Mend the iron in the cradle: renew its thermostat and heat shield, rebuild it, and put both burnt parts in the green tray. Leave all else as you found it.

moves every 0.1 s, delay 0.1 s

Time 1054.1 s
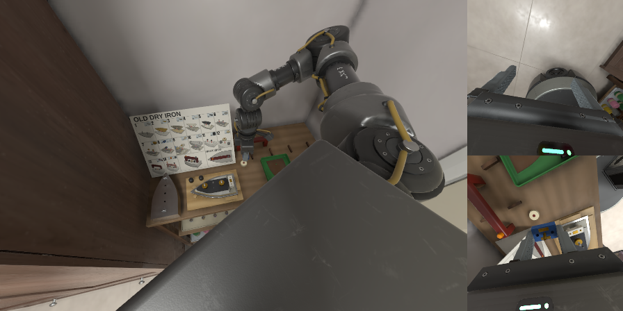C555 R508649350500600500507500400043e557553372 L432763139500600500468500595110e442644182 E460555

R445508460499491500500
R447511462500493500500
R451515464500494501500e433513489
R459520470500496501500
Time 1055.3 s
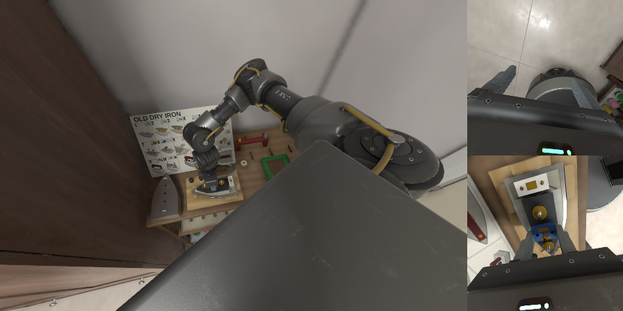C555 R478668329500600500520500402043e517570365 L432763139500600500468500595110e442644182 E460555

hold
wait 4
R499501500
R499503500
R499505500
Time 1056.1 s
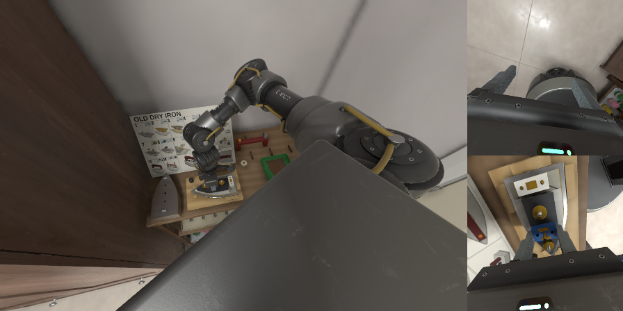C555 R478668329500600500520500402043e516570365 L432763139500600500468500595110e442644182 E460555

R500505500
R500505500
R500500500
hold
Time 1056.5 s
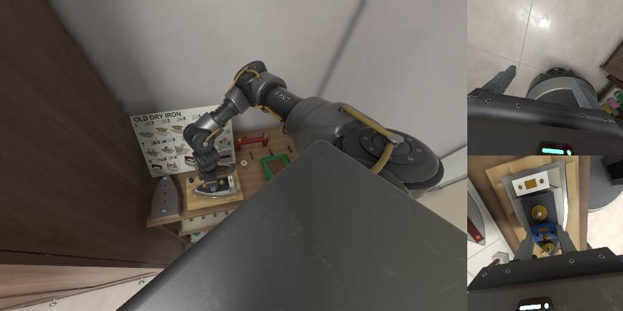C555 R478669329500600500521500402043e516571365 L431763139500600500468500595110e442644182 E460555

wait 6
R500501500
hold
R500502500
hold
hold
hold
hold
hold
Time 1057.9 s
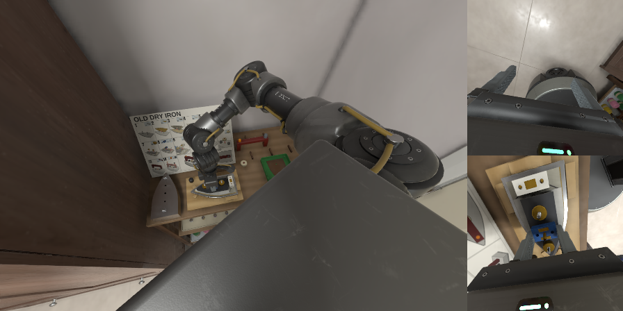C555 R478669329500600500520500402043e516571365 L431763139500600500468500595110e442644182 E460555

R500501500
R500501500
R500501500
R500501500
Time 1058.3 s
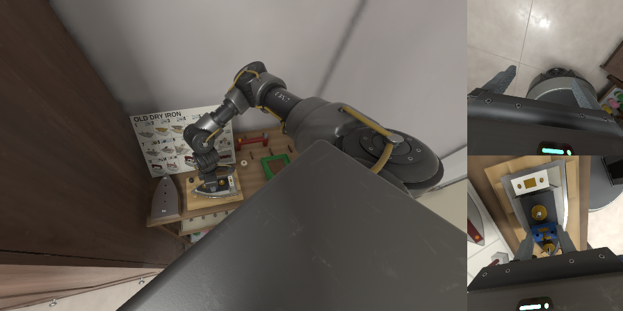C555 R478670329500600500520500402043e516572365 L432763139500600500468500595110e442644182 E460555

R500502500
R500502500
R500502500
R500502500
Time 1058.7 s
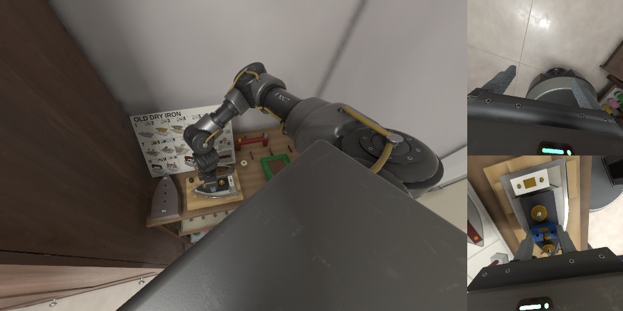C555 R478671329500600500520500402043e516572365 L432763139500600500468500595110e442644182 E460555

R500502500
R500502500
R500502500
R500503500
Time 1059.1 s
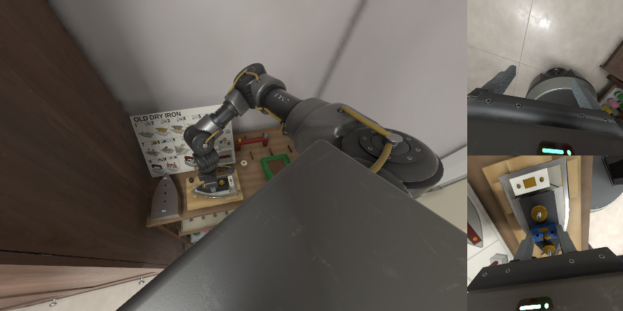C555 R478672329500600500520500402043e516573364 L432763139500600500468500595110e442644182 E460555

hold
R500504500
R500503500
R501503500500501500500
R501502500499501500500
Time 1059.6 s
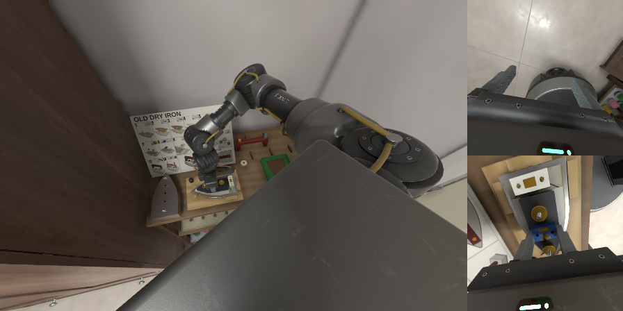C555 R477672329500600500520500402043e517573365 L432763139500600500468500595110e442644182 E460555

hold
hold
R500500500500500500500
hold
hold
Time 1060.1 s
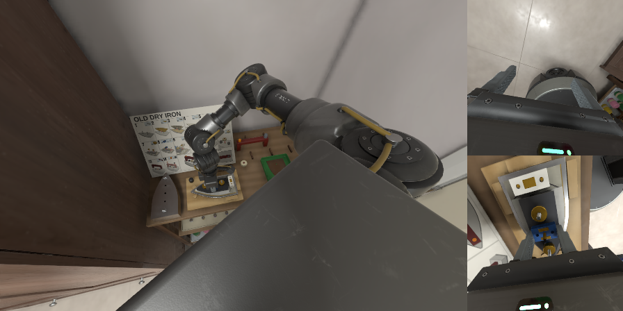C555 R478672329500600499520499402043e517573365 L432763139500600500468500595110e442644182 E460555

hold
hold
R500500500500500500517
hold
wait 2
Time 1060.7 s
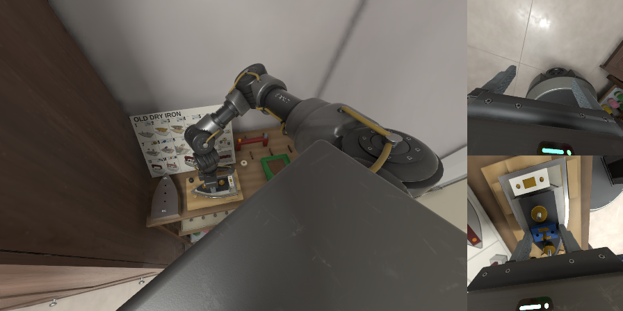C555 R478672329500600499520499402060e517573365 L432763139500600500468500595110e442644182 E460555

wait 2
R500491500
R500482500
R498472500
R494469500500497500540
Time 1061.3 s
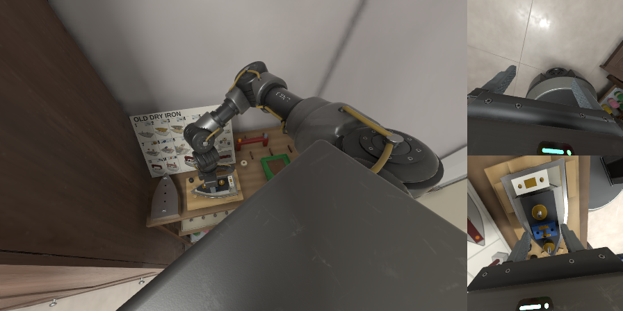C555 R478667329500600499520499402060e517569366 L432763139500600500468500595110e442644182 E460555

R479469500500487500540
R462473501500474500540
R446480502500461500540e457476484
R437486501500452500500
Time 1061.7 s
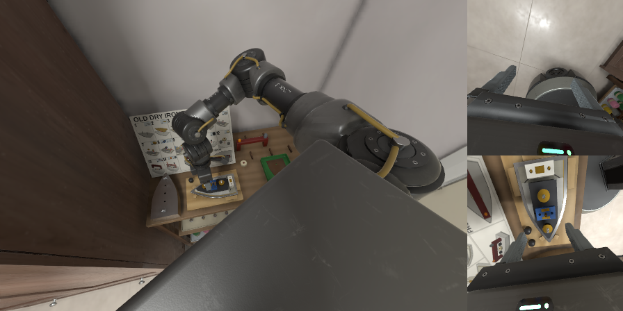C555 R467656329500600499542499409091e507560363 L431763139500600500468500595110e441644182 E460555

R433492501501447500500
R434498501501446500500
R439503501501446501500
R445507501500447501500e458493464
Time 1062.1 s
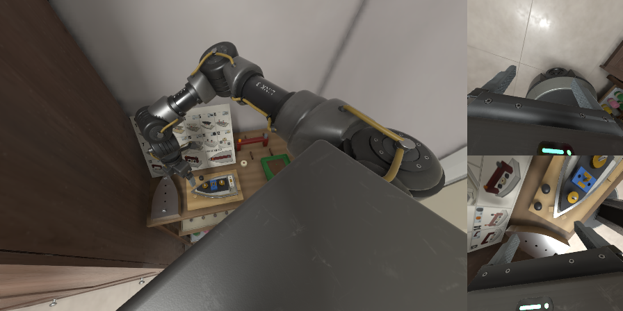C555 R442654330501600500591499459110e487555351 L432763139500600500468500595110e442644182 E460555

R456511501500454501500
R467514502500463501500
R481515501500477501500
R492514501501490501500
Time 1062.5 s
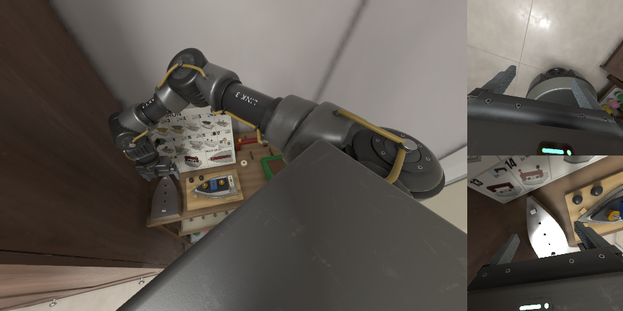C555 R426658330501600499599499516110e476556340 L432763139500600500468500595110e442644182 E460555

R498509501
hold
hold
hold
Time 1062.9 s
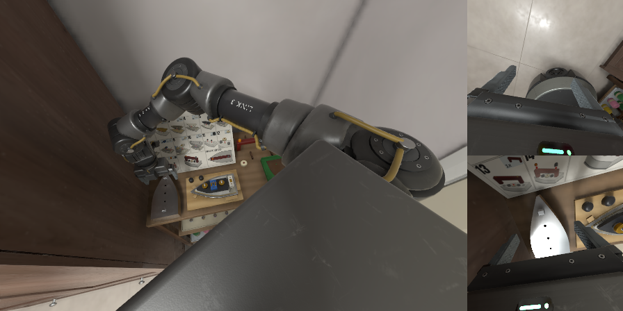C555 R424661330500600500598500520110e475557339 L432763139500600500468500595110e442644182 E460555

hold
R502504491
R503510482
R504519477
R503525480
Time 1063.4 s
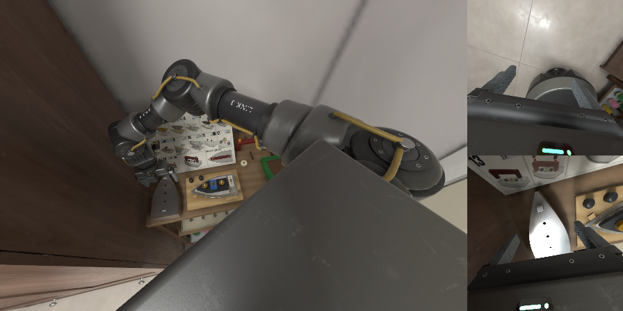C555 R425663326500600500598500520110e474560337 L431763139500600500468500595110e442644182 E460555

R502530488
R500530495
R501525500
R501518500
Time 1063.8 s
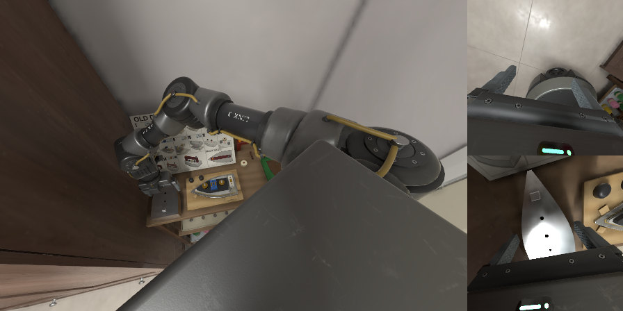C555 R425674321500600500598500520110e473569334 L432763139500600500468500595110e442644182 E460555

R500509500
hold
hold
R500500500500500500482
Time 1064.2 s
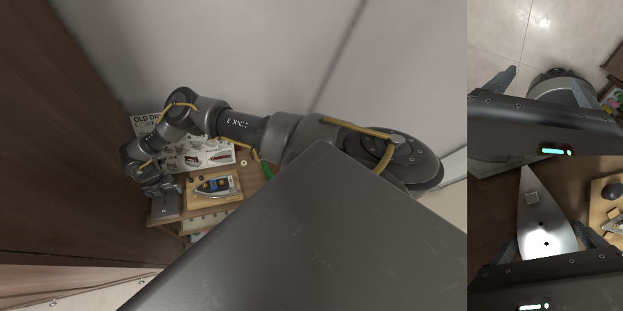C555 R425678321500600500598500520110e473571333 L432763139500600500468500595110e442644182 E460555

hold
hold
hold
hold
hold
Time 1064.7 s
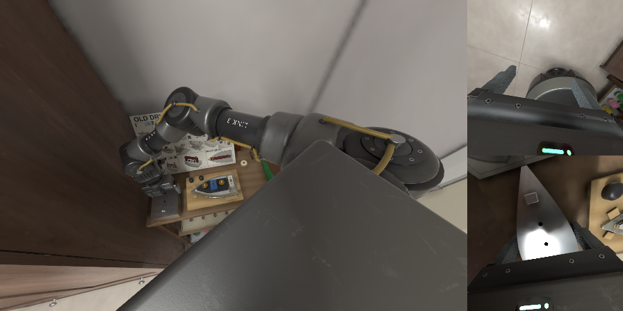C555 R425678321500600500598500520099e473571333 L432763139500600500468500595110e442644182 E460555

R500500500500500500492
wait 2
R501493500
R501485500
R502475501499499500500
R505469501499497500500
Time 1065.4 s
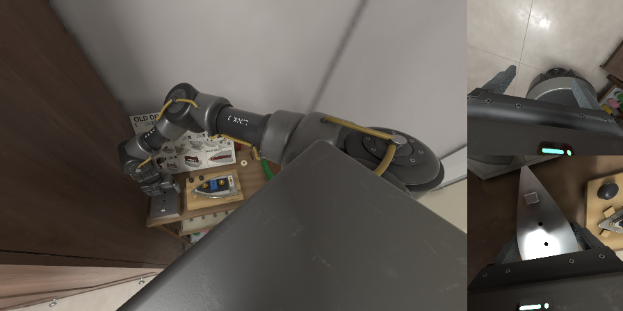C555 R426673321500600500598500521099e474567335 L432763139500600500468500595110e442644182 E460555

R513467502500488500500
R521467503500479500500
R531470505500471500500
R539473506499467499500
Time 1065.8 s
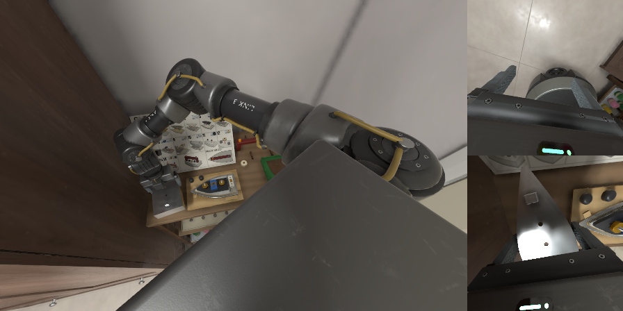C555 R433661323499600501590500544099e479555343 L432763139500600500468500595110e442644182 E460555

R544478506499465499500
R547482507499465499500
R548487506500465500500e531484524
R548491507500465500500e533491524 Le500500500
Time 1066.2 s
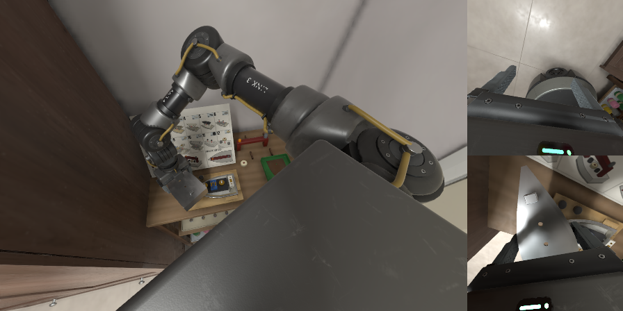C555 R451653325499600500559500581099e490545353 L432763139500600500468500595110e442644182 E460555

R545495506500465499500e531494521
R541498506500465499500e530500519 Le500498497
R537502505500465499500e528505517
R532504504500466500500e525506514
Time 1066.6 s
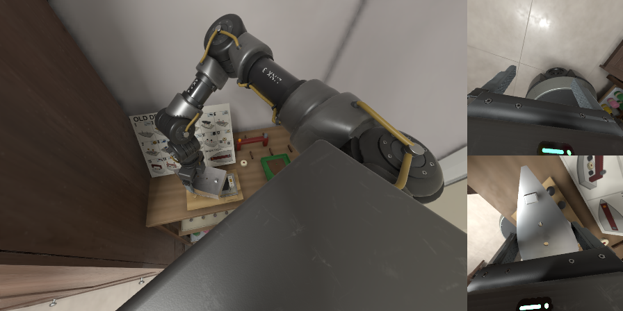C555 R467652327500600500515500599099e502545361 L432763139500600500468500595110e442644182 E460555

R528507503500469500500e521509511
R522510502499475499500e519516510
R515516502499485499500e515522506 L500500500
R507522502
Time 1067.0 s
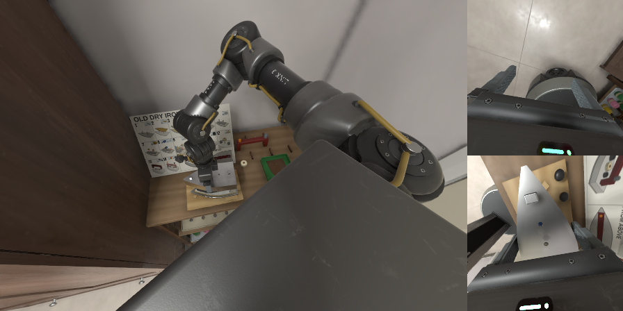C555 R476657328500600499481501598099e510551365 L431763139500600500468500595110e442644182 E460555

R503525501
R500525500
R500519499
R500513499
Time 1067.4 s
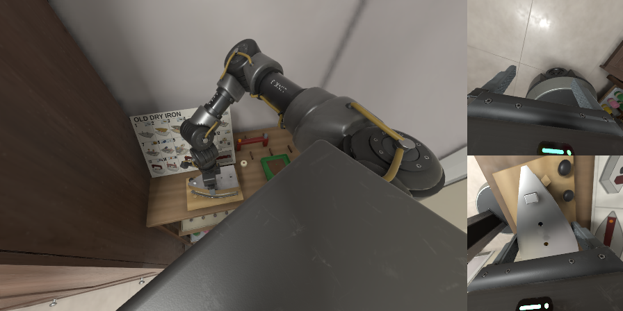C555 R477666329500600499480501598099e510559364 L432763139500600500468500595110e442644181 E460555

R500506500
hold
hold
hold
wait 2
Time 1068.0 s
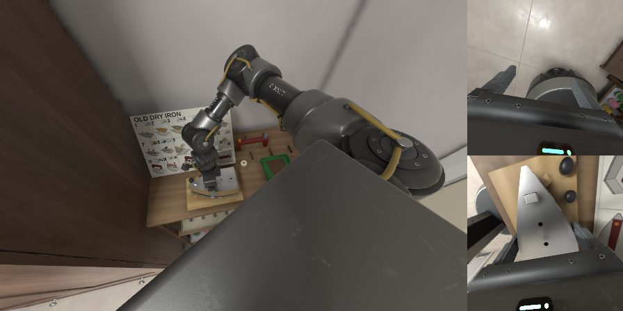C555 R477668329500600499480501598099e510561364 L432763139500600500468500595110e442644181 E460555

hold
R500500500
R499501499
R499503499
R499504499
R500505500
R500505500
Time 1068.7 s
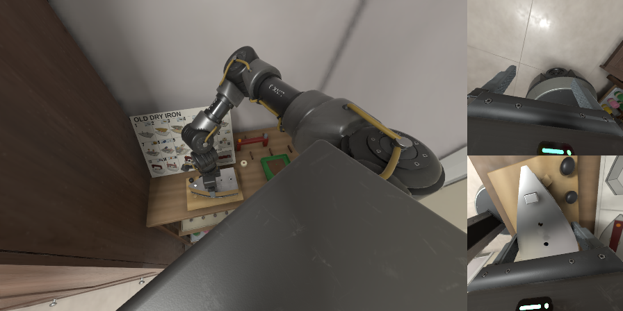C555 R476670328500600499480501598099e510562364 L432763139500600500468500595110e442644181 E460555

R500505500
R500506500
R500506500e504511500
R500505500e505512500
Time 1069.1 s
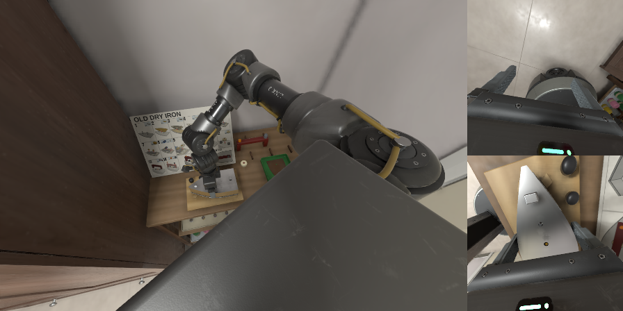C555 R476672328500600499480501598099e510565364 L432763139500600500468500595110e442644181 E460555

R500505500e504510500
R500505500e502508499
R501505500e501506499
R500499500e500499500
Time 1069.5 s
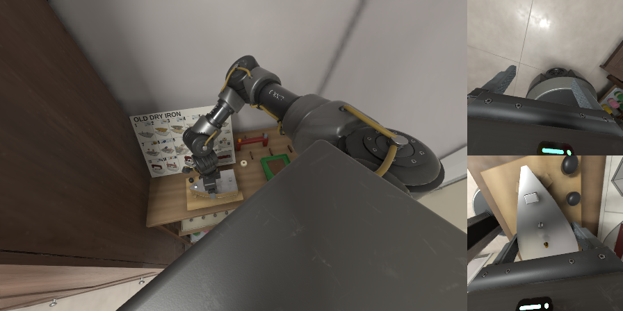C555 R476673329500600500480500598099e511568364 L431763139500600500468500595110e442644182 E460555

Re499498500
R500499500500500500500
hold
hold
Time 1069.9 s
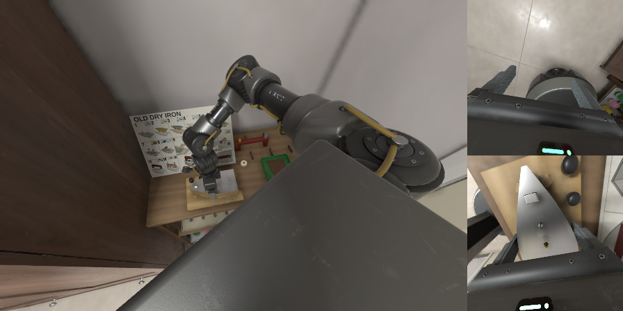C555 R476673328500600500480500598099e511567363 L432763139500600500468500595110e442644182 E460555

hold
R500500500500500500511
hold
hold
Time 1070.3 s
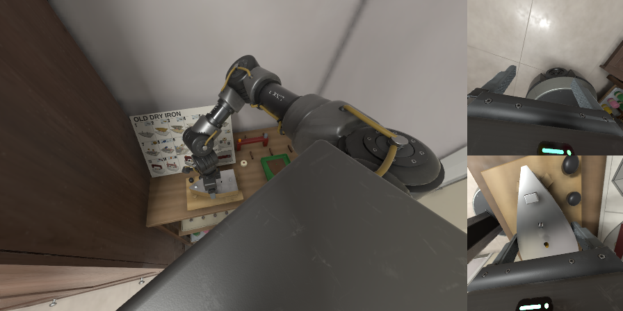C555 R476673328500600500480500598106e511567364 L432763139500600500468500595110e442644182 E460555

hold
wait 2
R501491500
R501482500
R500473501
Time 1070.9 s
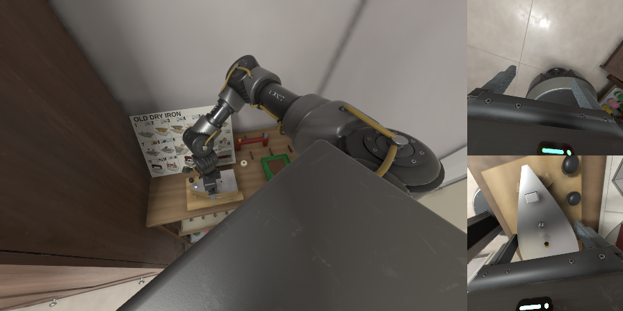C555 R476671328500600500480500598110e511565364 L432763139500600500468500595110e442644182 E460555

R499470501500501500460
R496472504500507500460
R491478507500516500460
R485484514500530499460
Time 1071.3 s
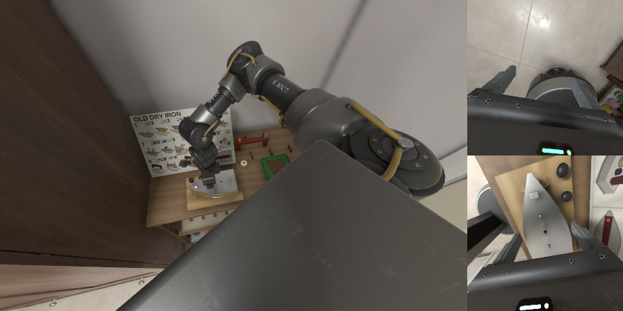C555 R475660329499600500486500599084e512557366 L431763139500600500468500595110e442644182 E460555

R480488519500542499461e498492500
R478495521500549500500e497498499
R478503520500551500500e496505498
R482511517500552500500
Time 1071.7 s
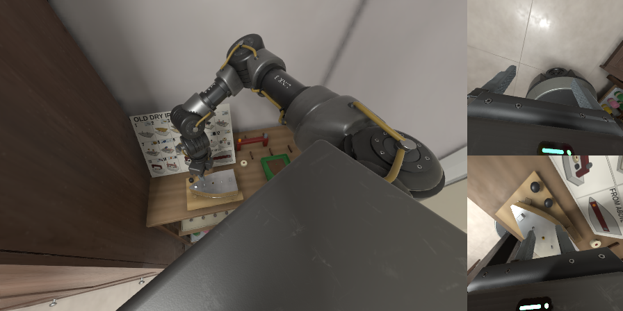C555 R468656337500600500541500591038e511556365 L432763139500600500468500595110e442644182 E460555

R486516513500550500500
R492518508500542500500
R495518505500531500500
R498516502501518500500
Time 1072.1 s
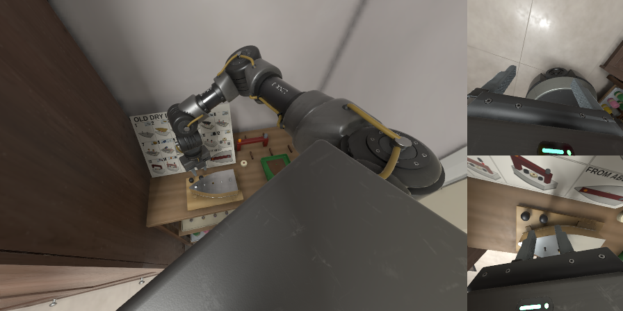C555 R463663341500600499587500549038e510564364 L432763139500600500468500595110e442644181 E460555

R499513501
R500507500
hold
hold
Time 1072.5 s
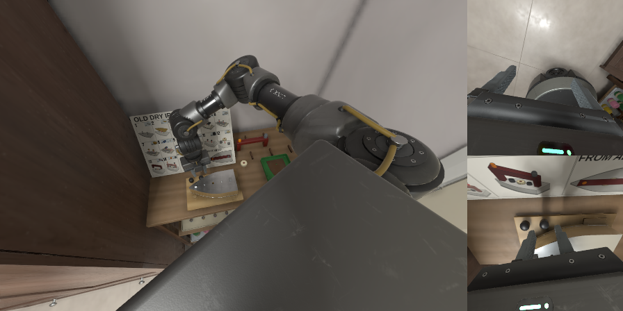C555 R462667342500600500592500540038e510567363 L432763139500600500468500595110e442644182 E460555

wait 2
R499508499500503500500
R499517499500506500500
R499524499
R500524499500502500500
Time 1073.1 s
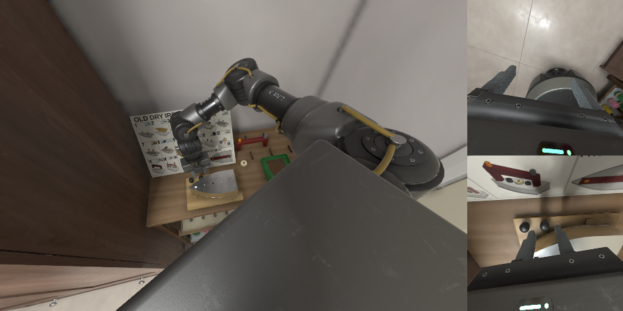C555 R462671341500600500594500535038e509571362 L432763139500600500468500595110e442644182 E460555

R500520499
R500513500500501501500
R500507500
hold
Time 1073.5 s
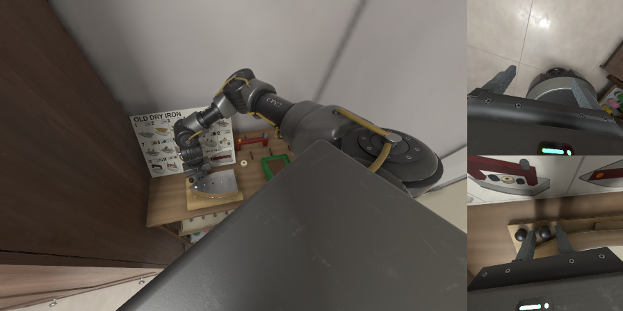C555 R462678341500600500594500534038e509575361 L432763139500600500468500595110e442644182 E460555

hold
R500500500500500500479
hold
hold
